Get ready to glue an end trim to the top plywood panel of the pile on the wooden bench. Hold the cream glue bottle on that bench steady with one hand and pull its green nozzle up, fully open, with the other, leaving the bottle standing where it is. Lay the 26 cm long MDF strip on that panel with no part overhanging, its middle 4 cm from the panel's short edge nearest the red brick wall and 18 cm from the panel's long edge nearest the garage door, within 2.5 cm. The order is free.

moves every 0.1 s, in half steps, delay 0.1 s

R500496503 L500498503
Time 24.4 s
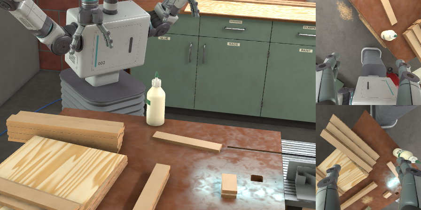C526 R442656681500600500583500556126t500425646i512574647m488574647e360620723 L524642735500600500417500444126t500575645i512426647m488426647e549613821

hold
hold
hold
R499498504
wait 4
R502498504498498499500 Lt500499500i500501500m500501500
R508504506498492493500t500506500i500494500m500494500 L495506496500498500500t500494500i500506500m500506500
R517512507495486486500t500512500i500489500m500489500 L490514490500496500500t500488500i500512500m500512500e505510479
R523520509494478478500i500489500m500489500 L483522483500496500500t500488500i500512500m500512500e508518469
R527524510492474474500t500503501i500498501m500498501 L482526477500494500500t500490500i500511500m500511500e504516468
R529528511490472473500t500514502i500490502m500490502 L480532473501492498500t500493500i500511500m500511500
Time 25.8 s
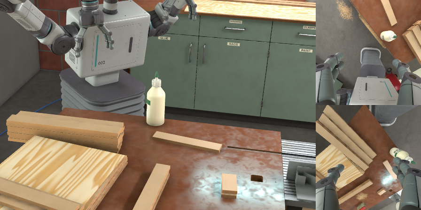C526 R445659681509600498577495563111t500435646i512564647m488564647e357623722 L522644732500600500418500443111t500565646i512437647m488437647e550615818

R527526510492474474500t500500499i500498499m500498499 L477532473498494499500t500495500i500511500m500511500
R529526511493472472500i500499499m500499499 L476536472498494499500t500495500i500511500m500511500
R529526511493472472500t500498499i500501499m500501499 L477536473500492500500t500494499i500511498m500511498
R530528510490472473500t500518501i500487501m500487501 L477536471500492500500t500493500i500511494m500511494
R530530510490474473500t500503501i500498500m500498500 L480536470500492500500t500492499i500512489m500512489
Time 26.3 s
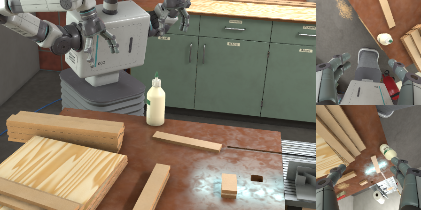C526 R453667683533594496557484581106t500438646i512561647m488561647e348634719 L516654724501600501422501438086t500555646i512452647m488452647e548617810

R529530511492474474500t500497499i500502499m500502499 L478536472498492499500t500491499i500506493m500506493
R528532513493472472500 L480538473501492498500t500491495i500504493m500504493
R529534514493472472500i500505499m500505499 L480536473500494500500t500491492i500503494m500503494e480508466
R531540512490472473500 L478538472500494500500t500491490i500503495m500503495
R529544514490474473500t500499500 L479534475498494499500t500495493
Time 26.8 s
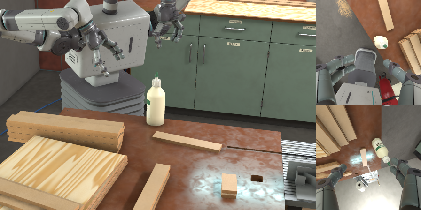C526 R461676685556583500530480593104t500439646i512560647m488560647e341648715 L511664716501600502426502432061t500542642i512465635m488465635e544619802

R528546516492474474500 L482534477498494499500t500496495
R528550516493472472500 L484532478500494500500t500498496
R528552516492472474500 L485530479500494500500t500498501i500502500m500502500
R530556517492474474500 L486526482500494500500t500495502i500505499m500505499
R530560520490474473500 L487522483t500500499i500500501m500500501
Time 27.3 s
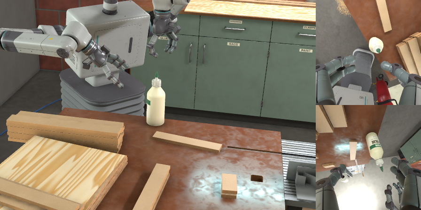C526 R469688689572568510502483599105t500438646i512561647m488561647e338661712 L506673709502600502430503428052t500535633i512467632m488467632e541622795

R529562518491472471500 L489520487500496500500t500500497i500499500m500499500
R529560518492474474500 L489518487
R527554517492476477500 L490516490500496500500
R523546517493478480500 L493514492
R518536513495482484500 L496510495498498499500
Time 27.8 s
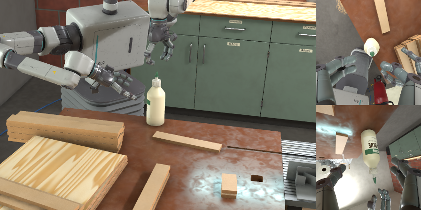C526 R477704693582552524476493597106t500438646i512561647m488561647e339669709 L502679704502600503433503426050t500534631i512467633m488467633e538624791

R515528511495488486500 L495508496498498499500
R513520509495490489500 L495506496
R507512508498492493500 L497506498
R504506505498496496500
hold
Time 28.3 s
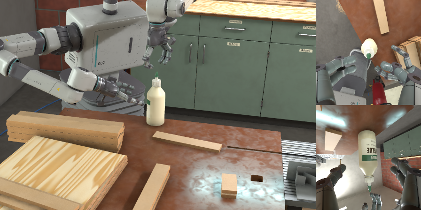C526 R480712695584543532464499593106t500438646i512561647m488561647e342672705 L501682702502600502434503425050t500534631i512467632m488467632e537626788

hold
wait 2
R500496503
R501494506 L501496506
R501492506
hold
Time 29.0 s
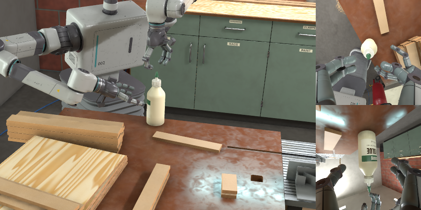C526 R481712695584543532464500593106t500438646i512561647m488561647e342672705 L501682702502600502434503425050t500534631i512467632m488467632e537626789

hold
hold
R526506512t500505500i500496500m500496500 L500510503t500496498i500504498m500504498
R552512523t500506500i500495500m500495500 L501526506t500490498i500510498m500510498e500506493
R566516531 L504534505t500498500i500501500m500501500
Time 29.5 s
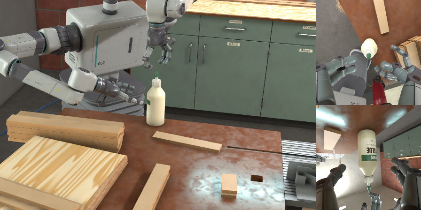C526 R482712696585543532464500593104t500438646i512560647m488560647e343671705 L501683702502600502434503425049t500534631i512467632m488467632e537626789

R566516528i500495500m500495500 L505528504t500494497i500504498m500504498
R557514524i500495500m500495500 L500524503t500496500i500504500m500504500
R545512520t500501500i500495500m500495500e548492475 L499518504t500493498i500505498m500505498
R533506516t500502500i500495500m500495500e537490483 L499514504t500490497i500508497m500508497
R522502514t500503500i500495500m500495500e529492487 L499510504t500501500i500502500m500502500
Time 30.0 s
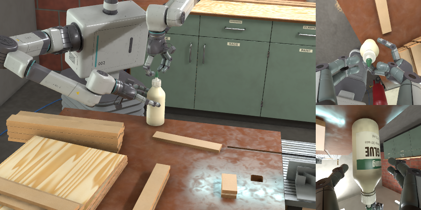C526 R498716702584543533464500593092t500444646i512553647m488553647e357668696 L502691703502600502434503425033t500525629i512475630m488475630e539627788

R511500508t500504500i500495500m500495500e519494491 Lt500502500i500502500m500502500
Rt500504500i500495500m500495500 Lt500498499i500505499m500505499
R500498503t500504500i500495500m500495500 Lt500501501i500499501m500499501
Rt500504500i500495500m500495500 L500496503
Rt500504500i500495500m500495500
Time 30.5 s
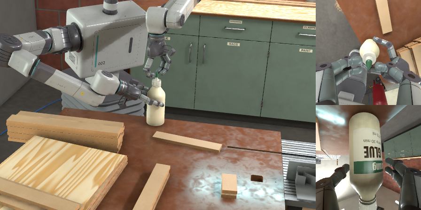C526 R501717703584543532464500593080t500448646i512546647m488546647e360666695 L501692703502600502434503425024t500521628i512481629m488481629e539627788

Rt500504500i500495500m500495500
Rt500504500i500495500m500495500
Rt500504500i500495500m500495500
Rt500499500i500495500m500495500
Ri500495500m500495500
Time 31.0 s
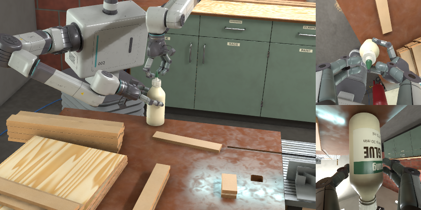C526 R501717703584543532464500593069t500453646i512539647m488539647e360666695 L501692703502600502434503425029t500524629i512477630m488477630e539627788

Ri500499500m500495500
Ri500501500m500495500
Rt500502500i500499500m500499500 L500498503t500497500i500503500m500503500
Rt500512500i500492499m500493499 L500506503t500495500i500505500m500505500
Rt500521498i500485498m500486498 L500512503
Rt500527496i500480496m500480496 L499514502t500496500i500505500m500505500
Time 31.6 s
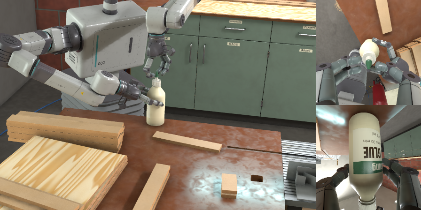C526 R501717703584543532464500593066t500453646i512537647m488535647e360666695 L501693703502600502434503425025t500522629i512479630m488479630e539628788

R500496503t500525496m500480495 L499512502i500505500m500505500
Rt500526495i500479495m500478495 Lt500498500i500505500m500505500
L500502503t500497500i500505500m500505500
Rm500479495 Lt500497500i500505500m500505500
Lt500496500i500505500m500505500
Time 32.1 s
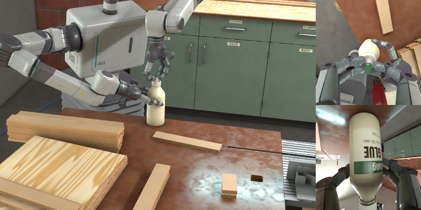C526 R501717703584543532464500593061t500456645i512535646m488533647e360666695 L501696702502600502434503425014t500517629i512486630m488486630e539629787

Lt500496500i500505500m500505500
Lt500496500i500505500m500505500
Lt500501500i500505500m500505500
Lt500498499i500501499m500501499
Lt500493495i500505496m500505496
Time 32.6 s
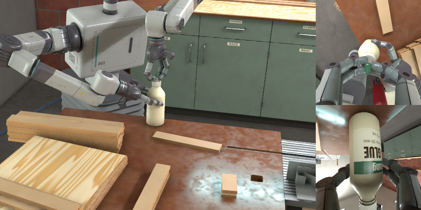C526 R501717703584543532464500593061t500456645i512535646m488533647e360666695 L501696702502600502434503425005t500514630i512492631m488492631e539629787

Lt500487492i500507494m500507494
Lt500487492i500509494m500509494
Li500510495m500510495
Lt500488493
hold
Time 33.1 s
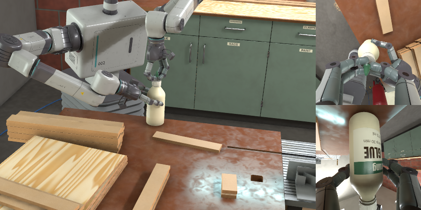C526 R501717703584543532464500593061t500456645i512535646m488534647e360666695 L501696702502600502434503425000t500511629i512494630m488494629e539629787

L501494506
L501492506
hold
hold
hold
R499500502 L502492504
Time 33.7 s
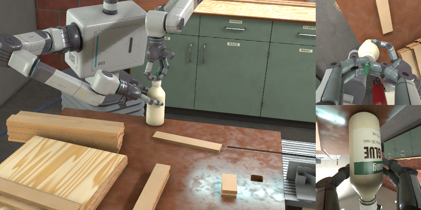C526 R501717703584543532464500593061t500456645i512535646m488534647e360666695 L501696702502600502434503425000t500511629i512494630m488494630e539629787

R499502502 L502490504
L502488504
R500504503 L499486504t500487492i500511494m500510494
R500506503 L499484504
R499508502 L499484504
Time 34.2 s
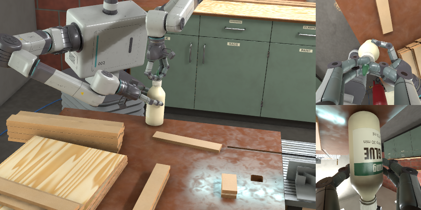C526 R501717703584543532464501593061t500456645i512535646m488534647e360666695 L501695702502600502434503425000t500507628i512497630m488497629e539629787

R499508502 L500482503t500489493i500510494m500509495
R499510502 L500480503
R500512503 L500478503
R500514503 L499476504t500488492i500510493m500510493
hold
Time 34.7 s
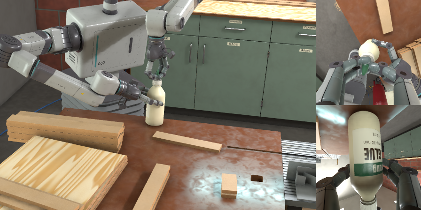C526 R501717703585543532464501593061t500456645i512535646m488534647e360667695 L501695702502600503434504425000t500507629i512497631m488497631e539629787

hold
hold
Lt500491495i500508496m500508496
Lt500505509i500493509m500493509
Lt500533520i500465519m500465519
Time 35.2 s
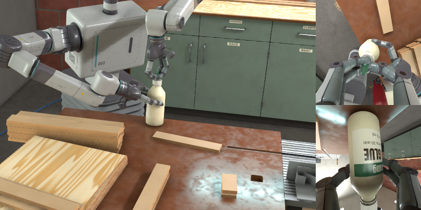C526 R501717703585543532464502593061t500456645i512535646m488534647e360667695 L501695703502600503434504425000t500507629i512497632m488497631e539628787

Lt500555518i500445516m500445516
Ri500480496m500481495 Lt500556509i500443508m500443508
Lt500540498i500461499m500460499
Li500477496m500477496
R502512507 Lt500509497i500488497m500488497
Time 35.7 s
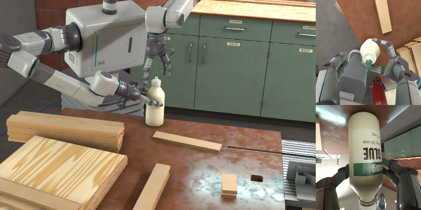C526 R500718702585542532465501594061t500455645i512534646m488533646e360667695 L501692703502600502434503425110t500565649i512438650m488438650e539628788

Lt500505499i500493498
Lt500503499
Lt500503499i500499499
R502510507t500515499i500489499m500489499 L502492501t500495499i500504499m500505499
R502506507t500501500i500499500m500499500 L502478501t500489500i500510500m500510500
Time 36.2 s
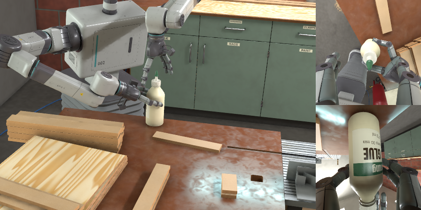C526 R500718702585542532465501593061t500455645i512534646m488533646e360667695 L501692703502600502434503425126t500575646i512426647m488426647e539628788

R502504507t500499500i500501500m500501500 L500462503t500488500i500511500m500511500
R501500508t500499500i500501500m500501500 L501450506t500489500i500511500m500511500
R501494508t500499500i500501500m500502500 L508450503500498500500t500492499i500510499m500510499e487490501
R500490507t500498500i500502500m500503500 L521462495498494499500i500510499m500510499e490496497
R488486499t500493500i500512500m500512500 L532484486498492499500t500495500i500511500m500510500e494506491
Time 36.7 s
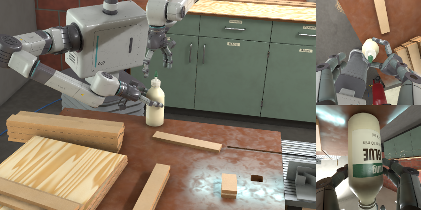C526 R501718703584543532464500593066t500452645i512537646m488535647e360667695 L502684702502600502434503425101t500560646i512441647m488442647e538626789

R462484487t500490500i500514500m500515500 L537514483498490499500t500494500i500505500m500505500
R433480476i500511500 L537534480498490499500t500493500i500505500m500505500
R412476471t500498500 L536544482498490499500t500492500i500505500m500505500
R411470469497496508500t500504500 L534544480498490499500t500497500i500501500m500501500
R427464474491490518500t500506500 L533544479497490498500t500497500i500505500m500505500
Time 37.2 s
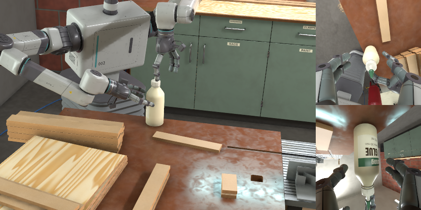C526 R488714698585543532465500594089t500443645i512549646m488549647e349667701 L511688697503600501441503419083t500551645i512452647m488451647e539629787

R450462481487488528500 L528546476497490498500t500502500i500502500m500502500
R468466489485486534500e519446501 L525548473497490500500t500497500
R477466491486486537500 L520548470497490500500t500492500i500506500m500506500e505548466
R479466492487486535500 L512546467497490498500t500498500i500499500m500501500
R479466492485486534500 L505546466497490498500t500496500i500503500m500503500
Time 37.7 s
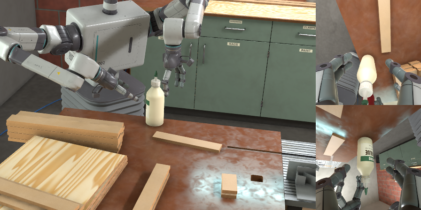C526 R475706693569564534455500589084t500448645i512550646m488550647e346657706 L517700689504600500448502414075t500548645i512455647m488455647e540637781

R476464492484486533500 L499542464497490498500t500502500i500497500m500497500
R473462490485486534500 L496542465498490499500t500501500
R468460486485486534500 L495540466498492499500i500498500e478552462
R461460482485486534500 L496536468497492498500m500499500e480556463
R457458478485486534500 L497532470497492498500e476550468
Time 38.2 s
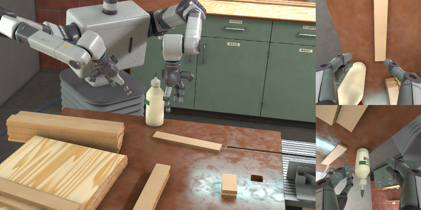C526 R467698689543585531445497584084t500448645i512550646m488550647e355641708 L517712680505600499456502410074t500546646i512455647m488455647e536647772

R451458476485486534500 L496532475498494499500
R445456470485486534500 L495526476497494500500
R445456470488486531500 L497520480497494500500e479544477
R446460473487488528500 L496518485498496499500
R453466476488490523500 L498516489498496499500
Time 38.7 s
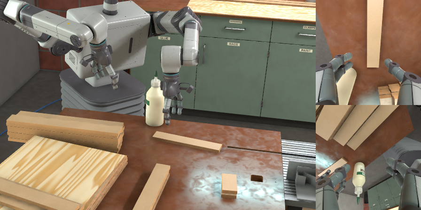C526 R454688681513596523437490577084t500448645i512550646m488550647e362629713 L516720672506600498462500408075t500546646i512455647m488455647e531657766

R461472479490492520500 L499512492498496499500
R467476484493494517500 L500510493
R477484488496496512500 L501508496
R485488494497496508500 L500504497498498499500
R493492500
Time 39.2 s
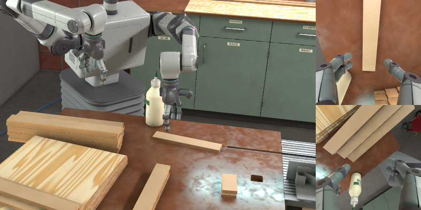C526 R443682675496599516434485574084t500448645i512550646m488550647e365625716 L516724668506600498464500407075t500546646i512455647m488455647e527663764

L499498504
hold
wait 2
L501498506
L501500506
hold
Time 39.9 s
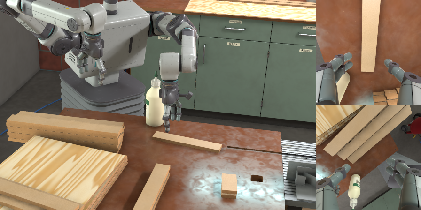C526 R442681675494599516434485573084t500448645i512550646m488550647e365624716 L516725668507600497465500406075t500546646i512455647m488455647e527663763

hold
hold
L504522505t500495500i500505500m500505500
L508548503
L509558502i500505500m500505500
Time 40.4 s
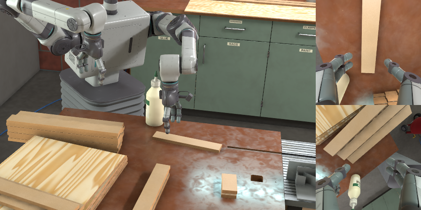C526 R442681675494599515434485573084t500448645i512550646m488550647e365624716 L517730668507600497465500406069t500543646i512458647m488458647e528665763

L509546502t500495500i500505500m500505500
L505534504t500495500i500505500m500505500
L504524505t500495500i500505500m500505500
L502510504t500495500i500505500m500505500
Lt500495500i500505500m500505500
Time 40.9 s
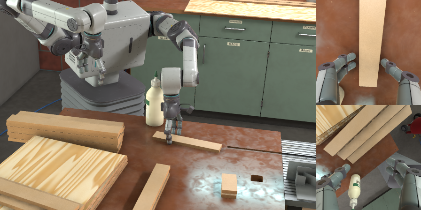C526 R442681675494599516434485573084t500448645i512550646m488550647e365624716 L518739667507600498465500406057t500538646i512463647m488463647e528670762

Lt500495500i500505500m500505500
Lt500495500i500505500m500505500
Lt500495500i500505500m500505500
Lt500495500i500505500m500505500
Lt500500499i500501500m500505500
Lt500499500m500501500
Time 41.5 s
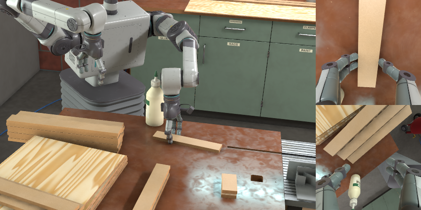C526 R442681675494599516434485573084t500448645i512550646m488550647e365624716 L518739667507600498465500406046t500532646i512469647m488469647e528670762

Lt500486496i500511497m500510498
Lt500472491i500521494m500519495
Lt500463484i500528490m500527491
hold
Rt500502500i500496500m500497500 L501492506i500529490m500528491
Rt500504500i500494500m500495500 L495466506
Rm500495500 L490432507499502502500
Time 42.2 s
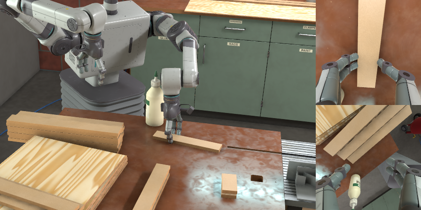C526 R442681675494599516434485573083t500449645i512549646m488550646e365624716 L518739667507600498465500406041t500528645i512470646m488470646e528670762

Rt500504500m500496500 L472406512499510502500
Rm500497500 L455400517499520502500
Rt500503500 L439412519499532502500
Rt500500501i500497500m500498500 L431432519498538503500
Rt500508500i500492500m500492500 L429444520499540504500
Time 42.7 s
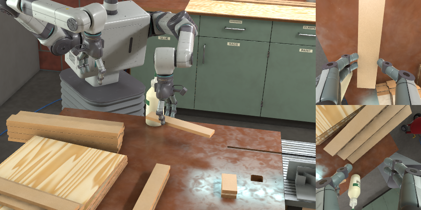C526 R442681675494599515434485573073t500454645i512544646m488544646e365624716 L507718670505600496449499414041t500528645i512470646m488470646e527657765

Rt500501500i500500501m500499500 L431446519499540504500
Rm500501500 L440452521498538503500
Ri500504500 L445456521498540503500
L453462523498540503500
L458468524498540503500
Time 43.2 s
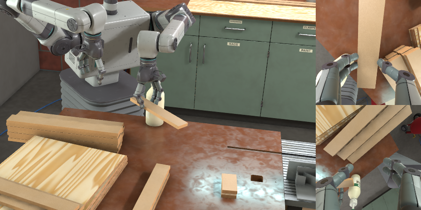C526 R442681675494599516434485573069t500456645i512543647m488542647e365624716 L492706674500600493425496434041t500528645i512470646m488470646e525651767

L468474524498540503500
L474480525498540503500
L478482526499540504500
L479482525499540504500
L479484525498540503500
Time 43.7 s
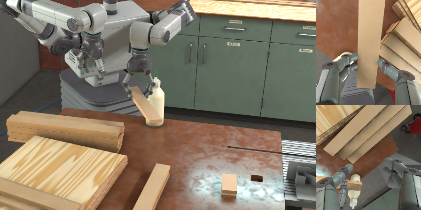C526 R442681675494599516434485573070t500455645i512543646m488543646e365624716 L483701679495600493406493466041t500528645i512470646m488470646e527648769

L478486526498540503500
L480484527498540503500
L481484526499540504500
L479484525498540503500
L479484525498540503500
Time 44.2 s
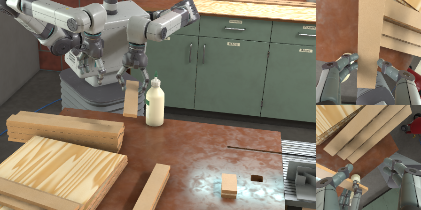C526 R442681675494599516434485573070t500455645i512543646m488543646e365624716 L478697685489599494401489501041t500528645i512470646m488470646e531647770

L479484525498540503500
L481484523499540504500
L479484525499540504500
L479484525496540505500
L481484526496538505500
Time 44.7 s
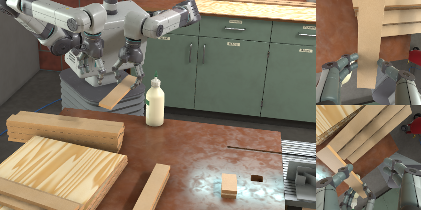C526 R442681675494599516434485573070t500455645i512543646m488543646e365624716 L472694690485599498408486537041t500528645i512470646m488470646e532648770

L479484525498538503500
L482486521498536503500
L483488520498532503500
L487490518499524502500
L491490516499520502500
